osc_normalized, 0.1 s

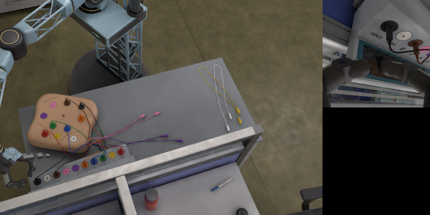R 897 487 185, -10 62 -78, -98 -19 -2, 16, tips 0 -21 158, 30 122 160, 0 19 160, -30 124 157. Base. Camera 952 1186 1811, -39 -28 -88, -67 74 6

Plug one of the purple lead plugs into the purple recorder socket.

[0.015, 0.000, 0.035, -0.027, -0.035, 0.003, 0.79, 0.000, 0.000, 0.000, 0.000, 0.000, 0.000, 0.000, 0.000, 0.000, 0.000, 0.000, 0.000, 0.000, 0.000, 0.000]
